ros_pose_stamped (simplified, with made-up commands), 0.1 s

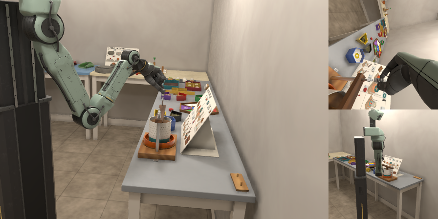R 240 579 286, 59 31 -75, -38 92 9, 4, tips 20 38 149, 22 69 151, 8 54 76, -13 52 67. Base. Camera 1039 -694 632, -50 82 -29, 84 54 5
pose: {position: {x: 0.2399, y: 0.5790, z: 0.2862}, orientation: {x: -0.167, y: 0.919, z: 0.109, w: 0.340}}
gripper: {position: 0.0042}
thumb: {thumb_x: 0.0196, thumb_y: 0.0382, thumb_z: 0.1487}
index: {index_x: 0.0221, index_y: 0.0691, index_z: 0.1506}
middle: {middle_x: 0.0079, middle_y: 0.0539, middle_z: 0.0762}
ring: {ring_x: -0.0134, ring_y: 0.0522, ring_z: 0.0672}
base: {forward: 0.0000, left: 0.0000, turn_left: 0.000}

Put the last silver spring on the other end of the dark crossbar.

pose: {position: {x: 0.2400, y: 0.5796, z: 0.2809}, orientation: {x: -0.167, y: 0.919, z: 0.109, w: 0.340}}
gripper: {position: 0.0000}
thumb: {thumb_x: 0.0216, thumb_y: 0.0493, thumb_z: 0.1456}
index: {index_x: 0.0236, index_y: 0.0582, index_z: 0.1472}
middle: {middle_x: 0.0079, middle_y: 0.0539, middle_z: 0.0761}
ring: {ring_x: -0.0133, ring_y: 0.0523, ring_z: 0.0672}
